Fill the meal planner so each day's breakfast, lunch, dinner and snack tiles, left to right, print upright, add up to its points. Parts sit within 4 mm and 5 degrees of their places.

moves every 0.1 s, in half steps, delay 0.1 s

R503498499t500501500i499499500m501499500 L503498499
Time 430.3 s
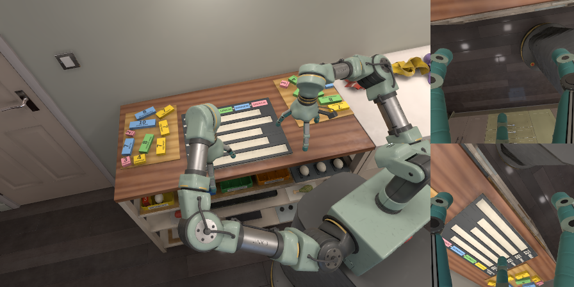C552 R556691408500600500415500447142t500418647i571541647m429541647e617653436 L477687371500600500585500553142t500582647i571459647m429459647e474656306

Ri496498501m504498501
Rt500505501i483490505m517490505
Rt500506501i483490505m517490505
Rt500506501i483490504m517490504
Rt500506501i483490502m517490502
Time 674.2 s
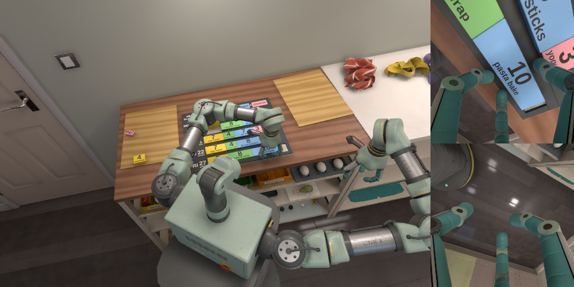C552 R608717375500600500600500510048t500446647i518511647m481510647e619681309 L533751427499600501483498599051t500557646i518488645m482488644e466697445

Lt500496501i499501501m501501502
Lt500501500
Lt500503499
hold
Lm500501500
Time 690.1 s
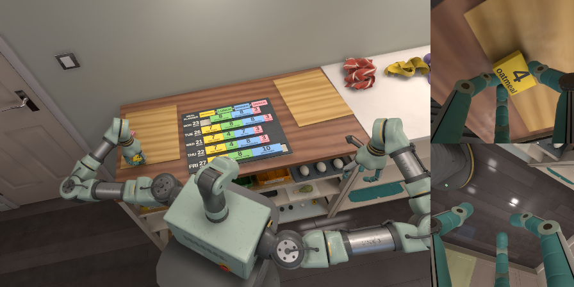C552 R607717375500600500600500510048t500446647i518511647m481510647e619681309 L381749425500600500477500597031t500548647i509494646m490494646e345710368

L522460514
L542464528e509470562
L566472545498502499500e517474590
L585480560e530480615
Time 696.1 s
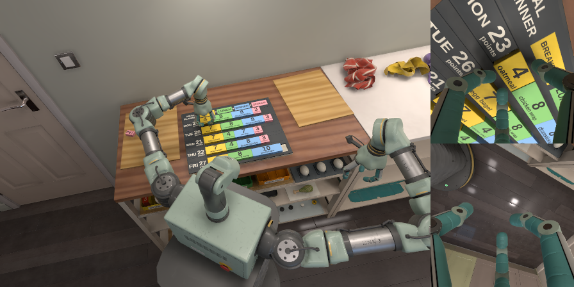C552 R607717375500600500600500510048t500446647i518511647m481510647e619681309 L459748479500600502483498599046t500554647i517490647m483490646e399698442

L470468496500490500500
L442474495500480500500
L415482490500472500500
L385488488500464500500
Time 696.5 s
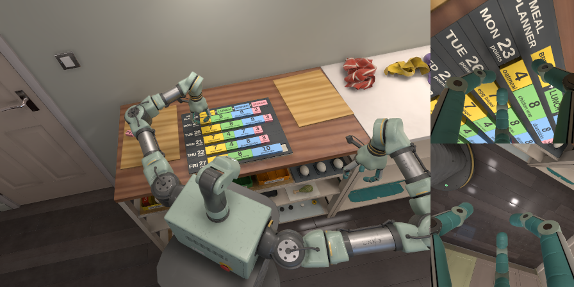C552 R608717375500600500600500510048t500446647i518511647m481510647e619681309 L452743478500600502475498597046t500554647i517490647m483490646e395695440

L367492487500456500500
L356496486498452499500
L354498485498452499500
L354498485500452500500
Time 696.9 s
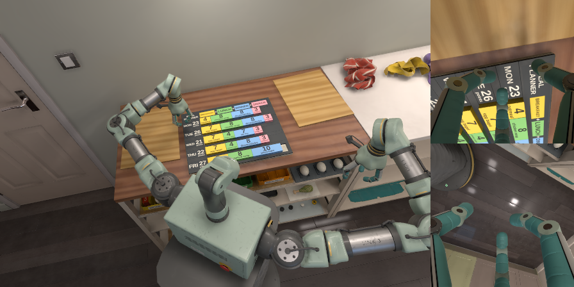C552 R607717375500600500600500510048t500446647i518511647m481510647e619681309 L427742476500600501449499586046t500554647i517490647m483490646e379696430

L354498485499452502500
L354500485499452502500
L354502485500452500500
L356506486500452500500
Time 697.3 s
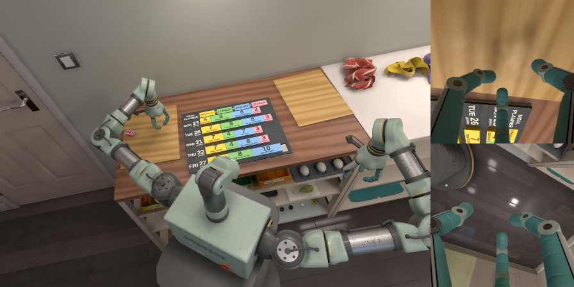C552 R607717375500600500600500510048t500446647i518511647m481510647e619681309 L400742474500600501425499566046t500554647i517490647m483490646e365699417

L358510486500454500500
L373512485500458500500
L392512488500464500500
L424508491499474502500
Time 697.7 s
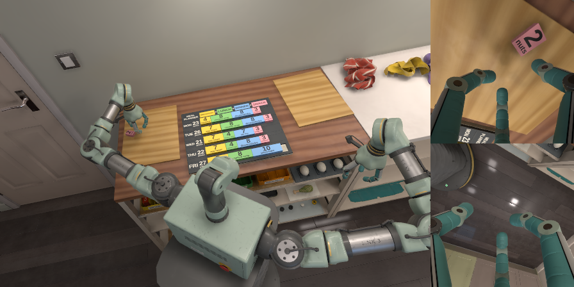C552 R607717375500600500600500510048t500446647i518511647m481510647e619681309 L374744471500600500409500541046t500554647i517490647m483490646e357700405

L452504494499484502500
L479500496
L492498498
hold
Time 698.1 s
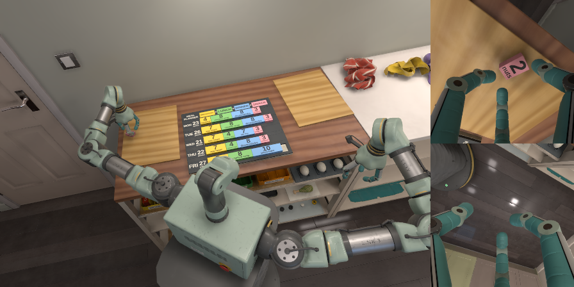C552 R607717375500600500600500510048t500446647i518511647m481510647e619681309 L365746471500600500405500532046t500554647i517490647m483490646e355701402

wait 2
L502506497
L500514496
L500522496
L499522497
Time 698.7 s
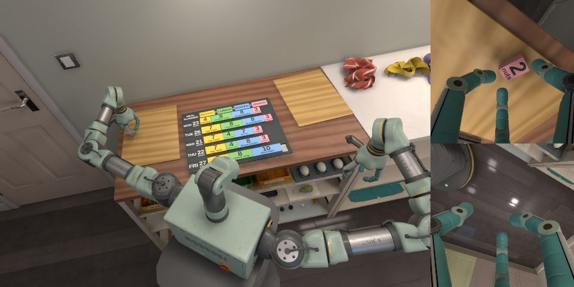C552 R607717375500600500600500510048t500446647i518511647m481510647e619681309 L365747471500600500405500532046t500554647i517490647m483490646e355701402

L501518498
L501510498
hold
hold
